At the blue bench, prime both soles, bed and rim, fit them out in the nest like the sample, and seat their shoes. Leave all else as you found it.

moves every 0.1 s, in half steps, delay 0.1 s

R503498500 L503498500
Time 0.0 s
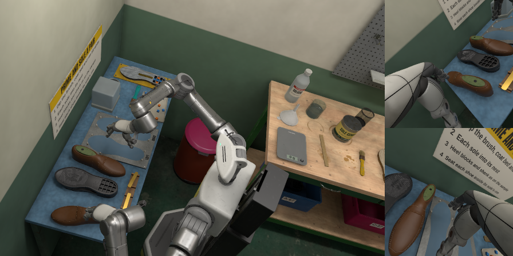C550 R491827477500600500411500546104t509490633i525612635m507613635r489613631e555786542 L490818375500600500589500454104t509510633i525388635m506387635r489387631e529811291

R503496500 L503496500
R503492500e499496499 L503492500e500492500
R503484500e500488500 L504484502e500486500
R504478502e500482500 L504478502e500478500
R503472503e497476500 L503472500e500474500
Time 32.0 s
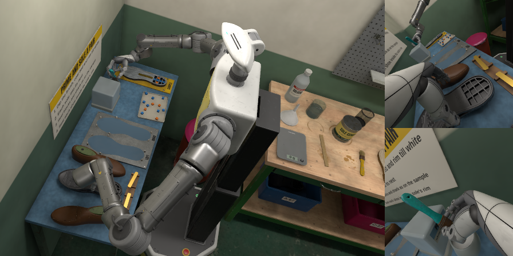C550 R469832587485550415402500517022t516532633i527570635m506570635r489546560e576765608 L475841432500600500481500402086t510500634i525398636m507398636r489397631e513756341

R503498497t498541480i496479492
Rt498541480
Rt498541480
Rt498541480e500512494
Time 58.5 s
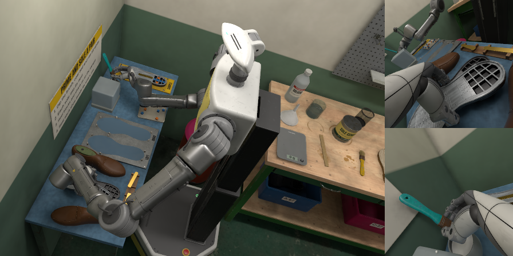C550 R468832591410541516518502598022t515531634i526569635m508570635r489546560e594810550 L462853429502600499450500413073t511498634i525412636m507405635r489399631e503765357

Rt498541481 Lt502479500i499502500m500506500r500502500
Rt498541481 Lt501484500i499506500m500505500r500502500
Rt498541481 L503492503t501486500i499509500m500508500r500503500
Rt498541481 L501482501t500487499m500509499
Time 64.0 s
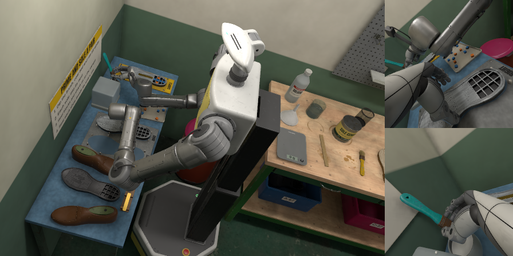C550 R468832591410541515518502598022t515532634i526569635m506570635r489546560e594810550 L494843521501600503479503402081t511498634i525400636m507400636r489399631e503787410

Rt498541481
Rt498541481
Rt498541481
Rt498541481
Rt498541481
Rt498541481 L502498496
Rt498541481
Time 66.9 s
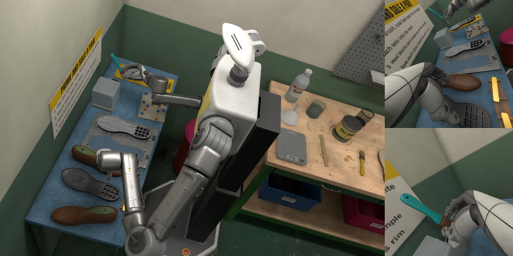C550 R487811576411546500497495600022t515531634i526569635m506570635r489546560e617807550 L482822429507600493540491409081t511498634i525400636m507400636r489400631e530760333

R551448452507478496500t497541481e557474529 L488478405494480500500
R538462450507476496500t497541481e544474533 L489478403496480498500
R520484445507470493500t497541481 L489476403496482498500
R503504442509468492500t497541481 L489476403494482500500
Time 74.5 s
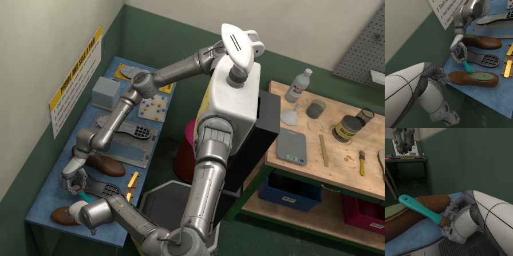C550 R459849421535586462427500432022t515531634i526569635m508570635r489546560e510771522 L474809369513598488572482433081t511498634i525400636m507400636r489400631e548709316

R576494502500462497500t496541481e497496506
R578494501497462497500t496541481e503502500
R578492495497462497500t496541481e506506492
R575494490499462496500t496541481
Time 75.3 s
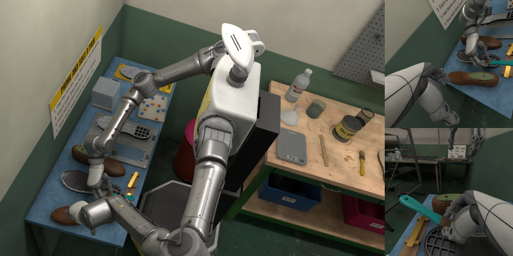C550 R491848418553584486474500403022t515532634i526569635m508570635r489546560e511772518 L474809369513598488572482433081t511498634i525400636m507400636r489400631e548709316

R561494501500464497500t496541481
R551496507502470496500t496541481
R539490513500476497500t496541481e496494487
R526472514500486497500t496541481e486484505
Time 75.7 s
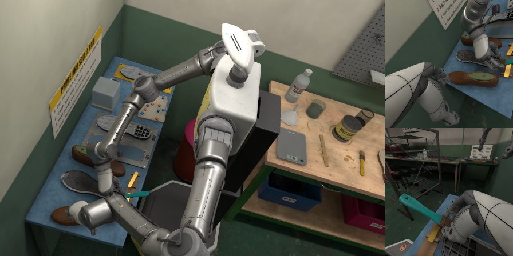C550 R504847419556583500501500400022t515532634i526569635m508570635r489546560e512772515 L474809369513598488572482433081t511498634i525400636m507400636r489400631e548709316

R515460510501494499500t496541481
R507472507t496541481
Rt496541481
Rt496541481
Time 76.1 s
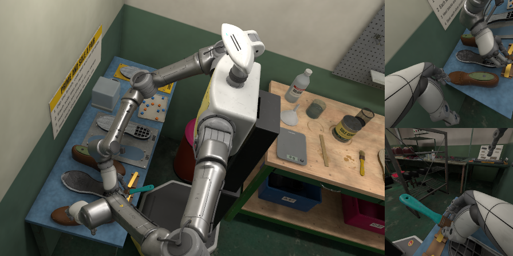C550 R506842421557582502503501400022t515532634i526569635m508570635r489546560e509769518 L474809369513598488572482433081t511498634i525400636m507400636r489400631e548709316

R503498500499500499500t496541481
Rt496541481
Rt496541481
R494498503500504500500t496541481
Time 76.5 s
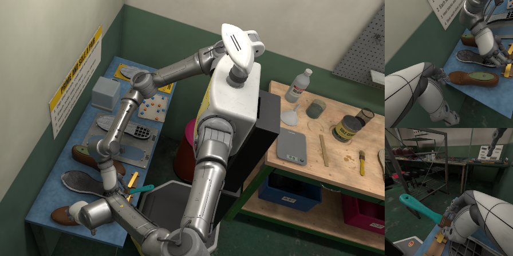C550 R506842421557582502503500400022t515532634i526569635m508570635r489546560e509770518 L474809369513598488572482433081t511498634i525400636m507400636r489400631e548709316

R471498508501518501500t496541481
R451498513503532503500t496541481
R443496515503538503500t496541481
R444496514501538501500t496541481
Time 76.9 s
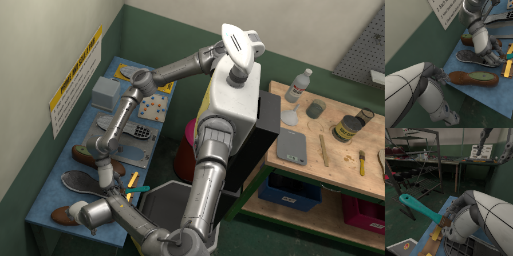C550 R498842422556583494487502401022t515532634i526569635m508570635r489546560e509769524 L474809369513598488572482433081t511498634i525400636m507400636r489400631e548709316

R446498512500536503500t496541481
R446498512503536503500t496541481e494488522
R444498511503538503500t496541481e491484520
R443496512503538503500t496541481
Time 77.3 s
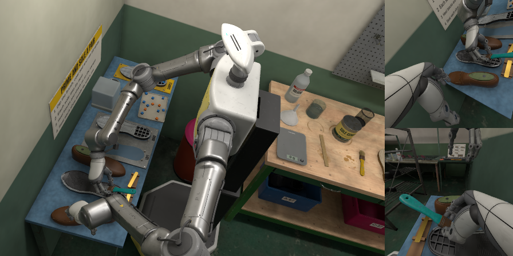C550 R485842424551584481460503408022t515532634i526569635m508570635r489546560e507767529 L474809369513598488572482433081t511498634i525400636m507400636r489400631e548709316

R446496512501536504500t496541481
R447498514501536504500t496541481
R447498514503538503500t496541481
R446498512503538503500t496541481
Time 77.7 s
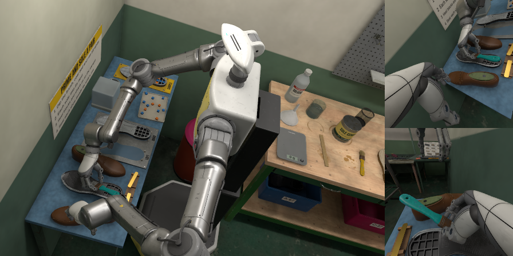C550 R472841426543585469437504423022t515532634i526569635m508570635r489546560e507766533 L474809369513598488572482433081t511498634i525400636m507400636r489400631e548709316

R447500511501538504500t496541481m498481491
R447502511501538504500t496541481
R447504511503538503500t496541481
R446508512503538503500t496541481
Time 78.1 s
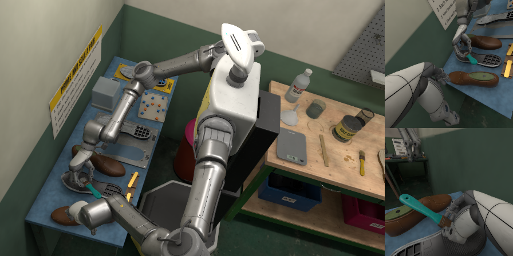C550 R459842428531586460418504444022t515531634i526569635m508570635r489546560e512773533 L474809369513598488572482433081t511498634i525400636m507400636r489400631e548709316

R447512511503538503500t496541481
R446514510503538503500t496541481
R446514510503538503500t496541481
R449516510503536503500t496541481e520520448
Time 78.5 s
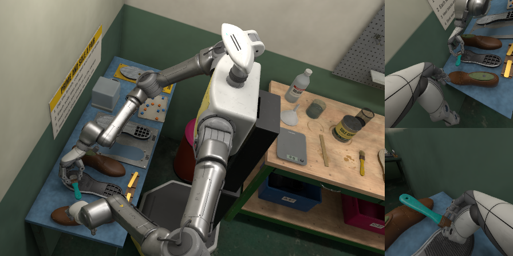C550 R444845430517587454404504472022t515532634i526569635m508570635r489546560e518781525 L474809369513598488572482433081t511498634i525400636m507400636r489400631e548709316

R459520509503530503500t496541481e510508452
R473520506501520504500t496541481e505502462
R499518501501502504500t496541481e505502479
R523514498501486501500t496541481
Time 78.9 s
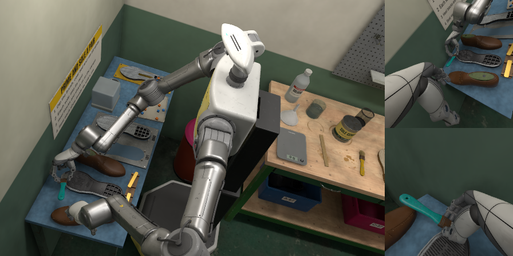C550 R438849431509588453401502485022t515531634i526569635m508570635r489546560e519782519 L474809369513598488572482433081t511498634i525400636m507400636r489400631e548709316

R543508493501478501500t496541481
R555502492500474500500t496541481
R570500490500468500500t496541481
R575496487500464500500t496541481
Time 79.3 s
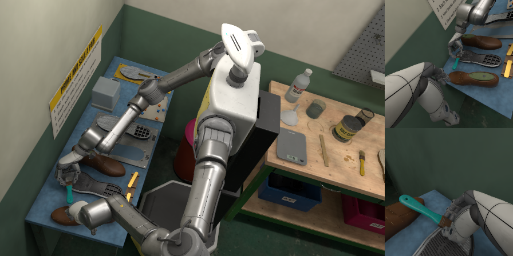C550 R447851429516588456405502469022t515531634i526569635m508570635r489546560e519782525 L474809369513598488572482433081t511498634i525400636m507400636r489400631e548709316

R578496487499462499500t496541481
R580496488499462499500t496541481e471466527
R581496490499462499500t496541481i497479492
R580496491500462497500t496541481
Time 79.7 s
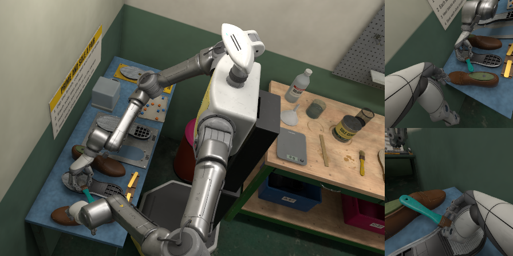C550 R464850426527588462417501444022t515531634i526569635m508570635r489546560e515777532 L474809369513598488572482433081t511498634i525400636m507400636r489400631e548709316

R578496490500462497500t496541481
R580496491501462499500t496541481
R579496494501462499500t497541481
R579496497499460499500t497541481
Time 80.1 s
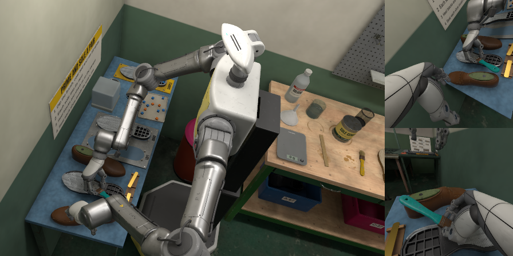C550 R481850424537588471435502424022t515531634i526569635m508570635r489546560e509769533 L474809369513598488572482433081t511498634i525400636m507400636r489400631e548709316

R578496498499460499500t497541481e457434472
R578496498501462499500t497541481e460434463
R579494497501462499500t497541481e469444458
R572488495501466499500t497541481e479458463
